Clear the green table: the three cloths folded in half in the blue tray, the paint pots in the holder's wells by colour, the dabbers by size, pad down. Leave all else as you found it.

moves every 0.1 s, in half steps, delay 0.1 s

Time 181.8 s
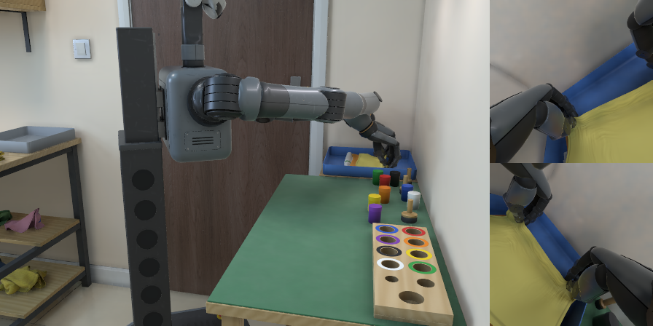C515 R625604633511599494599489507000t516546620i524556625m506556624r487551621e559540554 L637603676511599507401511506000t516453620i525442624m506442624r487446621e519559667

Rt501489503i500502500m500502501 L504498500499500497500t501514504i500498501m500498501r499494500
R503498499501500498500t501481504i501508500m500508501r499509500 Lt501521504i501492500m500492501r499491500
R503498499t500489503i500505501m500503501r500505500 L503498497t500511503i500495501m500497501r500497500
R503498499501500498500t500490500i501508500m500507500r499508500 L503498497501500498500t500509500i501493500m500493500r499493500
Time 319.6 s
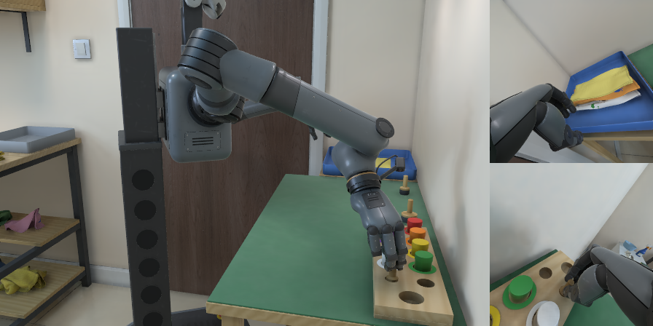C515 R573598443519598494503493400005t517536623i525559625m506555625r487542559e488506460 L575584671517598504404517477037t517480624i526427625m506427625r485427621e463571695

hold
R500500500
hold
Rt501504499i500497499
Rt500501500i500499500
Rt500499500i500501500m500501500
Rt500499500i500501500m500502500
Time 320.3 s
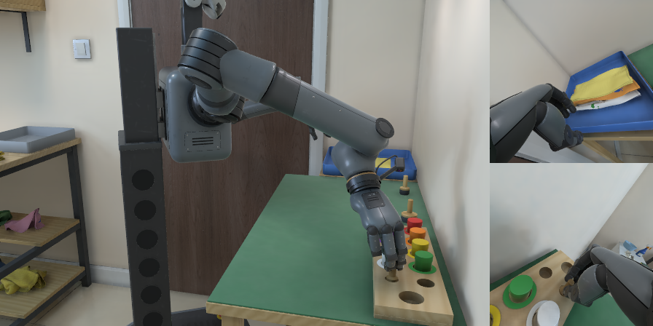C515 R573598444519598494503493400006t517535623i525559625m506555625r487542559e488506459 L575584671517598504404517477037t517480624i526427625m506427625r485427621e463571695

Rt500498500i500502500m500503500
Rt500497500i500502500m500503500
Rt500494500i501505500m500507500r500500501
Rt500491500i501508500m500511500r500499504
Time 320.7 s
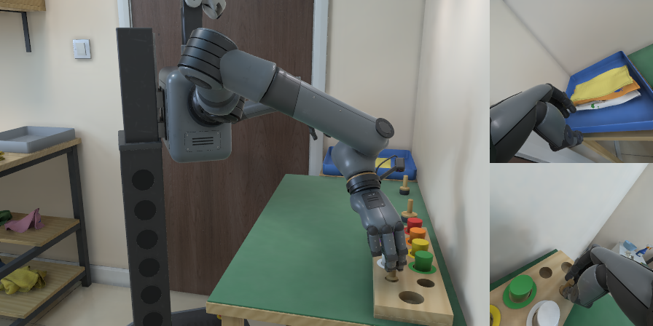C515 R573598444519598494503493400011t516532623i525562625m506558625r487542559e488506460 L575584671517598504404517477037t517480624i526427625m506427625r485427621e463571695

Rt500493500r500499505
Rr500499505
Rm500502500r500499504
hold
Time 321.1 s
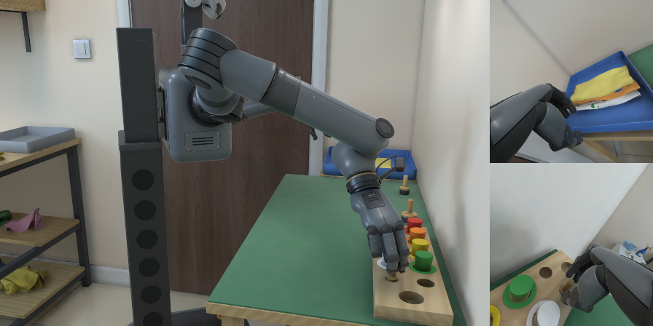C515 R573598444519598494503493400027t516525623i526569625m506569625r487541564e488506460 L575584671517598504404517477037t517480624i526427625m506427625r485427621e463571695

Rr500500502
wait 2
R500494500
R500486500
R500472500
